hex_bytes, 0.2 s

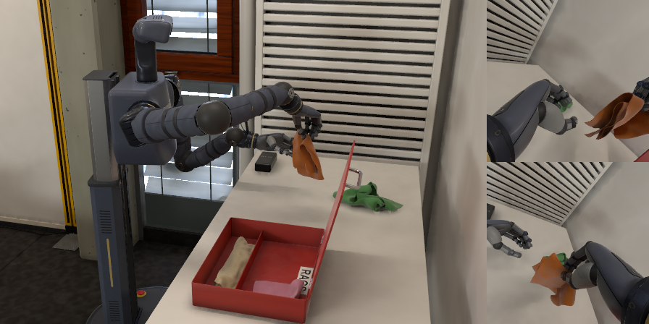R 212 638 1813, 13 98 12, 72 -18 68, 0, tips 16 41 124, 20 55 125, 4 56 125, -13 50 122, -28 52 109. L 176 742 1940, 63 25 -74, -78 12 -62, 30, tips 15 -25 124, 21 -70 125, 4 -70 125, -12 -70 122, -28 -73 109. Base. Camera 1747, 0 38 93, 100 0 0

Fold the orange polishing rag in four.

800800800800800800FFF80080080080080080080080080080080080080080080083C84C8BA7A185A7E8C9D8018017FE8008098008008167FF800800800800800800800800800
